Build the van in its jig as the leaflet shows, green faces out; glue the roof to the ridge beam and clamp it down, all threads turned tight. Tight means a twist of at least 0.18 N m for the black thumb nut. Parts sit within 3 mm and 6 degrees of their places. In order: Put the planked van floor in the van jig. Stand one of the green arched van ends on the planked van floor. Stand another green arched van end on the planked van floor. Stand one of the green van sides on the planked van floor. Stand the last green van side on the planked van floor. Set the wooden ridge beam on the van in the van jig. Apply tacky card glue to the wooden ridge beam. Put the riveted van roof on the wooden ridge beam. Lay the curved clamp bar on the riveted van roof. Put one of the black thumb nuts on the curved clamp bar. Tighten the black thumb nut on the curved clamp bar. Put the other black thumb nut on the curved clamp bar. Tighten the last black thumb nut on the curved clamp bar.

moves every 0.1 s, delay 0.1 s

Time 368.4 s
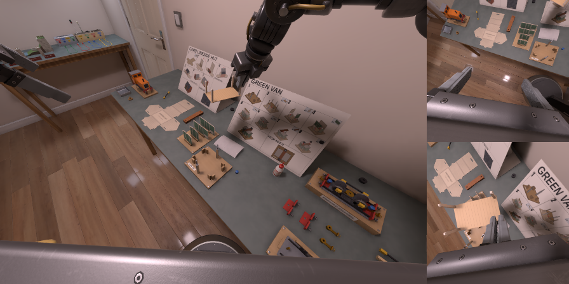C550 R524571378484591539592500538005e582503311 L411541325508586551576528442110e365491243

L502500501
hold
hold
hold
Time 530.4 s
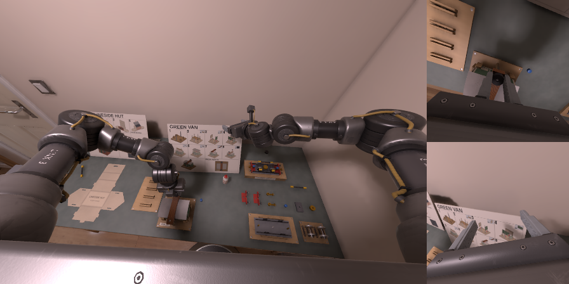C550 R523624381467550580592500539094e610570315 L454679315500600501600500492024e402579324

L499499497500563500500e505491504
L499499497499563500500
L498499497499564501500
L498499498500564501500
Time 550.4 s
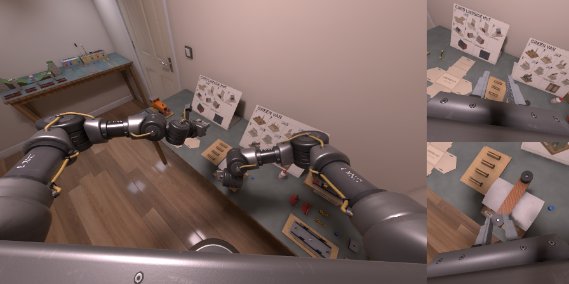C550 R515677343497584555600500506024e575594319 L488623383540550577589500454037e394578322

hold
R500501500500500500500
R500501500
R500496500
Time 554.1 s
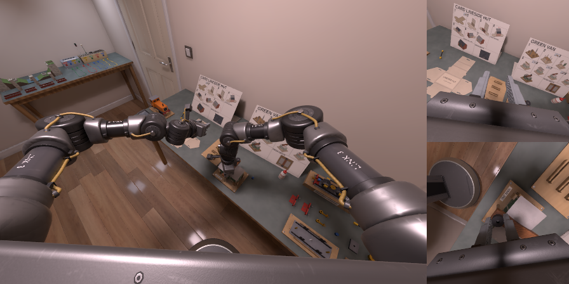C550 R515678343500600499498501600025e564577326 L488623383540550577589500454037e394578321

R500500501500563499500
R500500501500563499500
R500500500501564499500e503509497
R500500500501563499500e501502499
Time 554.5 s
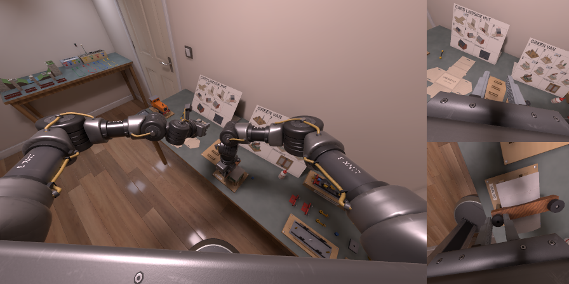C550 R515678343500600498577501564025e566584324 L488623383540550577589500454037e394578321

R500500500500564499500e500499500
R500500500500564499500e500498500
R500500500500564499500e499501500
R500500500500563499500e498500500
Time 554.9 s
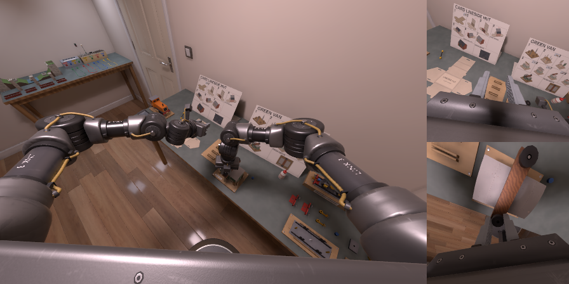C550 R515678343499600499598500480025e567584324 L488623383540550577589500454037e394578322

R500500500500563498500e498499500
R500500500500563499500e498501500
R500500500500564499500e499501500
R500500500499565499500e498500500
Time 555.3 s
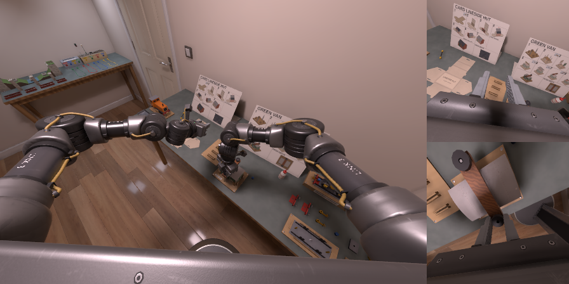C550 R515678343500600499546500411025e567584324 L488623383540550577589500454037e394578322

R500499500499564499500e498499500
R500499501499564499500e497498501
R500499501500563499500e499500500
R500499501500560500500e500499501
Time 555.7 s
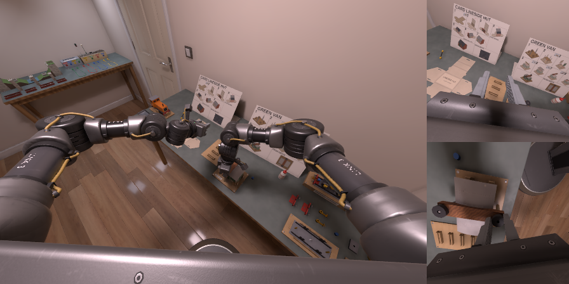C550 R515678343500600499459499409025e567585323 L488623383540550577589500454037e394578321

R500499501500538500500
R500499501500516500500
hold
hold
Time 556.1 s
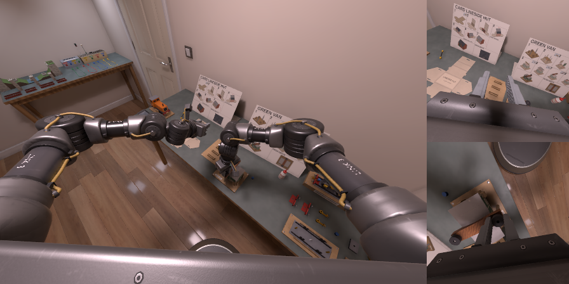C550 R515678343500600499416499446025e567585323 L488623383540550577589500454037e394578322

R500500501500474500510
R500501501500449501507
R500501501500437501500e495483505
R500501501500436501500
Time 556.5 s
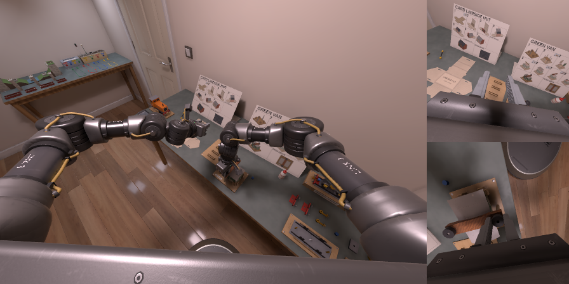C550 R515678343500600499447499415034e566581325 L488623383540550577589500454037e394578322

R500500501500436500500
R500500499500436500500e491482504
R500500498500436501500
R500499499500437501500
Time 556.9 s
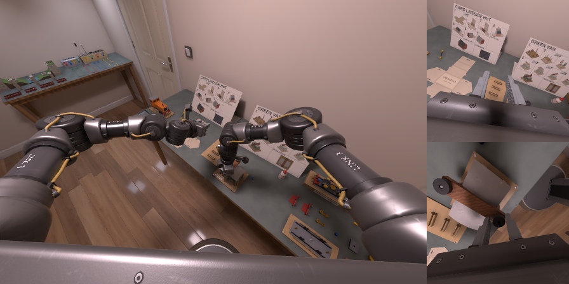C550 R515679343500600499523499403032e563576326 L488623383540550577589500454037e394578321

R500500500500436501500e489481503
R500500500500436500500e490488502
R501499501500436500500e495493501
R500499500500437501500e498498501
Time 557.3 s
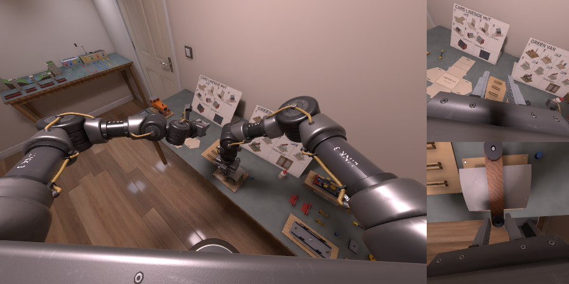C550 R515679343500600499591499458032e559569327 L488623383540550577589500454037e394578321

R500499500500437501500e501497500
R500500499500436501500e501500500
R500500500500436500500e500503500
R500500500500437500500e499501500
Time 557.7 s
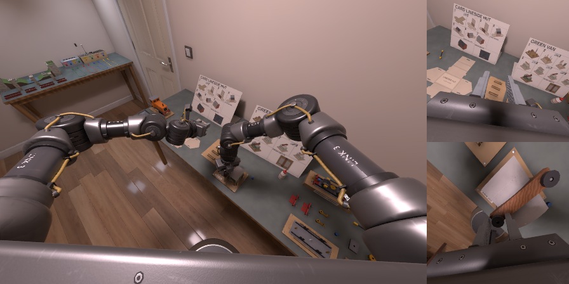C550 R515679343500600499590500544032e559568327 L488623383540550577589500454037e394578321

R500501500500437501500e501499500
R500500500500436501500e501499500
R501500499500436500500e501502500
R500499500500436500500e500501500
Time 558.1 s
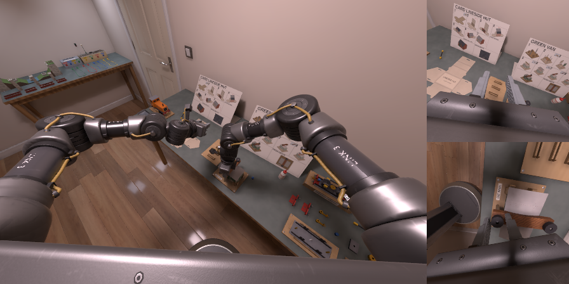C550 R515679343500600499522501598032e559568327 L488623383540550577589500454037e394578321

R500500500499436501500
R500500500499445501468e494492501
R500500500500486500500
R500500500500532499500
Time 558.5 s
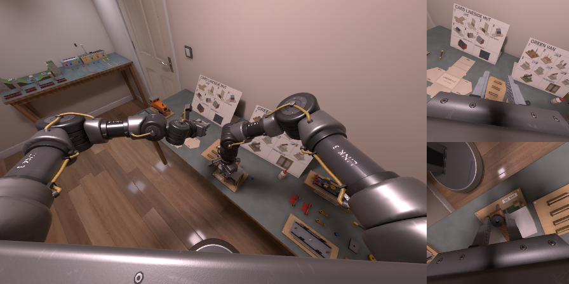C550 R515679343500600499440501580032e557567327 L488623383540550577589500454037e394578321

R499499500501558500500
R499500500501564500500
R499500501500565500500
R499500501500565499500
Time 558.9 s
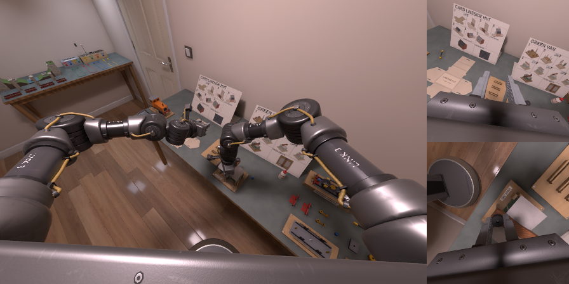C550 R515679342500600499508501600023e562574326 L488623383540550577589500454037e394578321

R499499501500565499500
R499499501500565499500
R499499501500565499500
R500499501500564499500
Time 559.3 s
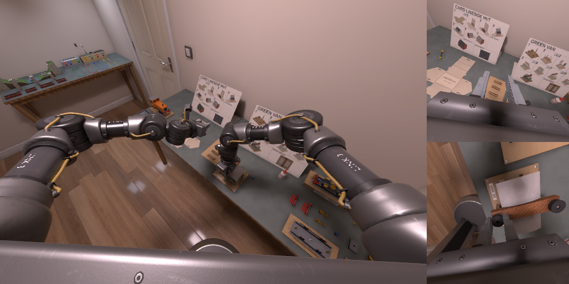C550 R515679342500600499583501556023e565581324 L488623383540550577589500454037e394578321

R500499501501565499500e504513496
R500499501501565499500e501506498
R500499501500564499500e499500500
R500499501500563499500e498501500
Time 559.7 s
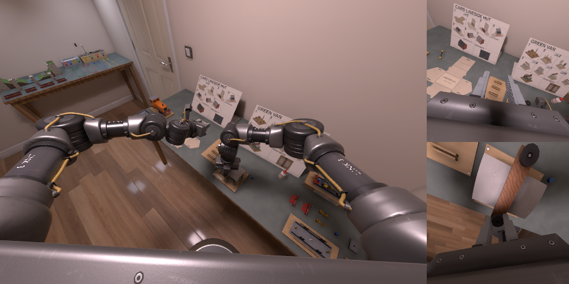C550 R515679342499600499595500469023e567585323 L488623383540550577589500454037e394578321

R500499501500564498500e498500500
R501499501500563498500e498500500
R501499501500564498500e498500500
R501499501500564498500e496498501
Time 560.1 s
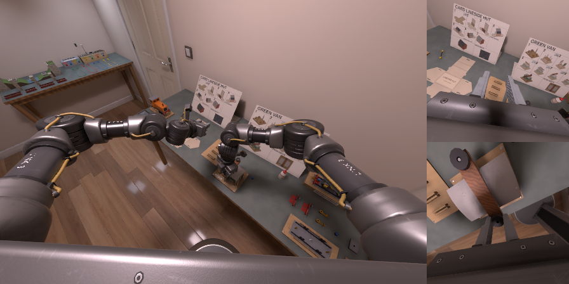C550 R515679343499600499546500411023e567585323 L488623383540550577589500454037e394578321

R501499501499564499500e497498501
R501499501499564499500e499499500
R501499500499563499500e499499500
R501499500499560499500e499501500
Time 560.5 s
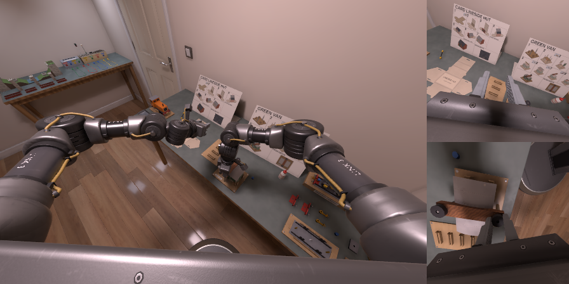C550 R515679343499600499459499409023e567585323 L488623383540550577589500454037e394578322

R501499500499539499500
hold
R500499500500503500500
hold
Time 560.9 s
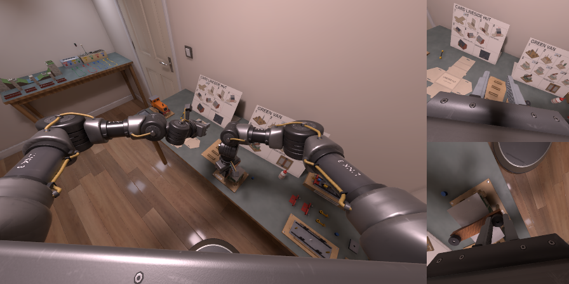C550 R515679343500600499416499445023e567586323 L488623383540550577589500454037e394578321

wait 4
R500498500
hold
hold
R500498500500475500510
R500498500500450500509
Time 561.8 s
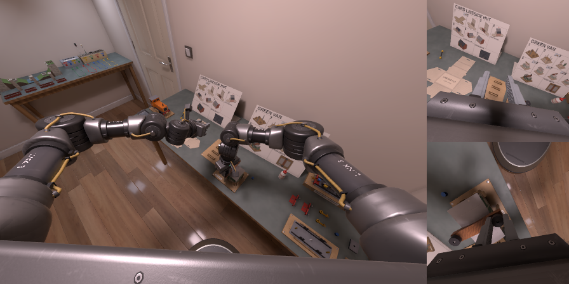C550 R515679343500600499416499446023e567586323 L488623383540550577589500454037e394578321

R500498500500437500500e494481506
R500498500500436500500
R500500499499437500500
R500500499499437501500
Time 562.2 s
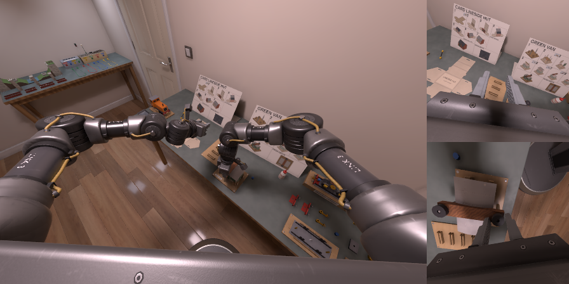C550 R515678343500600499479499402032e565580325 L488623383540550577589500454037e394578321

R500500500500437501500e493482504
R501500500500437501500
R501500500500437501500
R500499500500436501500
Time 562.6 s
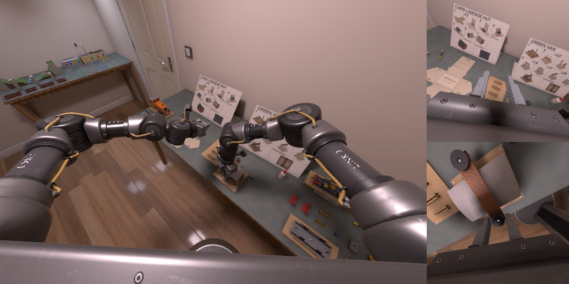C550 R515679343500600499563499422032e562573326 L488623383540550577589500454037e394578321

R500499499500436500500
R500500500500437500500e496494500
R500500500500437501500e501500500
R501500500500436501500e502499500
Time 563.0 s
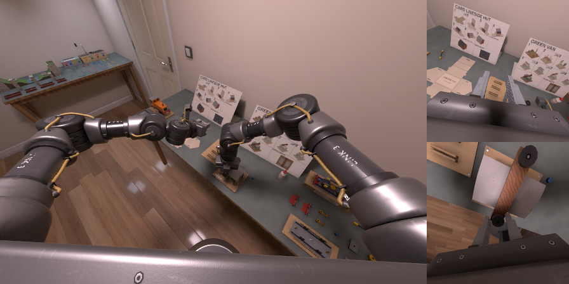C550 R515678343501600499600499501032e558568327 L488623383540550577589500454037e394578321

R501500500500437501500e498499501
R500500500500437500500e499502500
R499500500500437500500e502503499
R499499500500436501500e501500500
